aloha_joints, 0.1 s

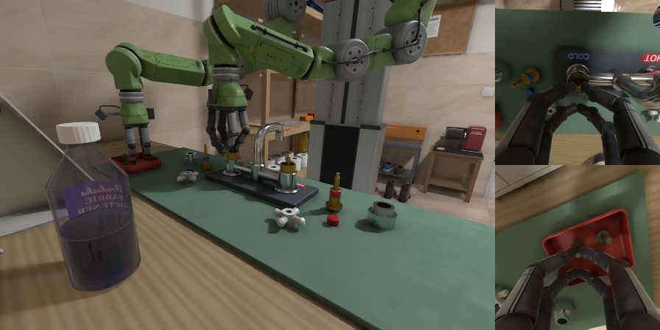R joints 16 24 38 34 140 118 -125, 601 -344 45, 0 0 -100, -35 -94 0, 3, tips 18 -8 147, 18 11 147, -18 5 145, -18 -5 145. L joints -33 12 50 44 130 135 72, 507 -77 96, 0 0 -100, 1 100 0, 3, tips 19 11 146, 18 -8 146, -18 -5 145, -18 5 145. Torso joints 822. Base. Camera 911 328 228, -73 -62 -30, -65 76 0
[-0.573, 0.215, 0.871, 0.771, 2.261, 2.358, 1.252, 0.02, 0.019, 0.011, 0.146, 0.018, -0.008, 0.146, -0.018, -0.005, 0.145, -0.018, 0.005, 0.145, 0.273, 0.411, 0.658, 0.601, 2.449, 2.056, -2.183, 0.02, 0.018, -0.008, 0.147, 0.018, 0.011, 0.147, -0.018, 0.005, 0.145, -0.018, -0.005, 0.145, 0.822, 0.000, 0.000, 0.000]

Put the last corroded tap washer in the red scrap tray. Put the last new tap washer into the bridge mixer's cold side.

[-0.573, 0.221, 0.867, 0.766, 2.264, 2.353, 1.246, 0.00, 0.019, 0.008, 0.144, 0.018, -0.004, 0.144, -0.018, -0.002, 0.143, -0.018, 0.002, 0.143, 0.274, 0.411, 0.655, 0.602, 2.451, 2.055, -2.174, 0.00, 0.018, -0.005, 0.145, 0.018, 0.005, 0.145, -0.018, 0.002, 0.143, -0.018, -0.001, 0.144, 0.822, 0.000, 0.000, 0.000]
